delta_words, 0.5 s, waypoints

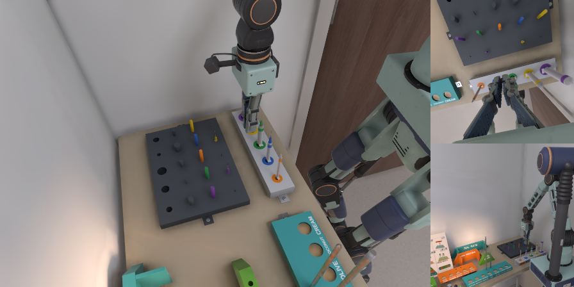R 53 479 488, -1 100 0, -27 -1 96, 5. Base. Camera 608, -5 75 66, 100 6 0

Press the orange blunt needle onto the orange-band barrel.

R right 61 up 8 near 73 tipaway 0 close 5 B500500500
